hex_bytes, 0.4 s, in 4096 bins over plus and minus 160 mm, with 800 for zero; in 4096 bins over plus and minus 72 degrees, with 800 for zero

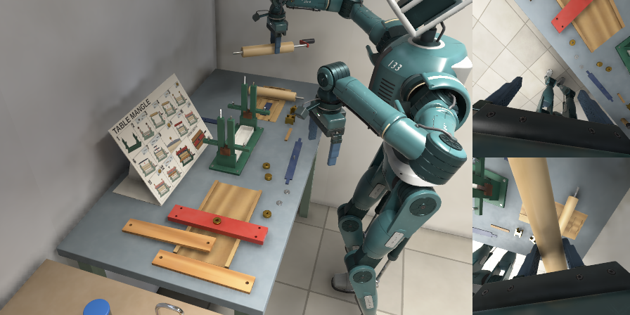R 163 683 1655, 0 100 1, -26 -1 97, 44. L 229 647 893, -1 100 0, -27 0 96, 110. Base. Camera 952, 0 61 80, 100 0 0

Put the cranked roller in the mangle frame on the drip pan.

AF53C36707F2808659B4A800800800800800800000800800800
